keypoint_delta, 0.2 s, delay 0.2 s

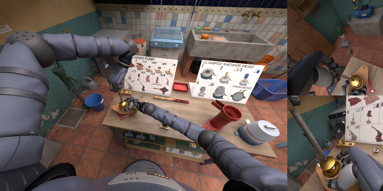R -138 572 386, -82 57 -6, -7 0 100, 37, tips 14 12 124, 15 81 125, 6 45 62, -10 43 56, -22 42 51. L -146 390 381, 0 100 0, 67 0 74, 3, tips 15 -37 125, 24 -56 126, 6 -56 125, -10 -42 56, -22 -42 51. Base. Head 5 50. Camera 647, 0 76 64, 100 0 0

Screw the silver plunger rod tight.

R500503500499500515501501486t501537491i505464490m500500500r500500500l500500500 L501498501506500516491500485t500509499i500491499m500492500r500501504l500502504 B500500500 E501500
